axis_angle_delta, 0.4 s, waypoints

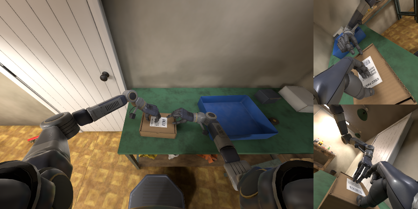R 468 -93 120, 5 82 -58, 12 57 81, 39, tips 15 9 123, 15 82 125, 6 44 75, -10 40 66, -21 39 59. L 480 25 100, 0 -4 -100, 7 100 -4, 33, tips 15 -16 126, 24 -63 125, 6 -64 125, -10 -40 66, -22 -39 60. Base. Head 0 50. Camera 111 1 702, 64 0 -77, 0 -100 0

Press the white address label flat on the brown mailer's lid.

right position: -2.9 -5.5 2.5; rotation: -0.80 0.26 -0.54 18.1; gripper: 4.6; thumb: 0.0 -0.4 0.1; index: 0.0 0.1 0.0; ring: 0.0 0.0 0.0; little: 0.0 0.0 -0.1
left position: -0.5 -4.7 1.3; rotation: -0.03 0.14 -0.99 0.5; gripper: 2.0; thumb: 0.0 -1.3 -0.1; index: 0.0 0.1 0.0; middle: 0.0 0.0 0.0; ring: 0.0 0.0 -0.1; little: 0.0 0.0 -0.1
base: 0.0 0.0 0.0
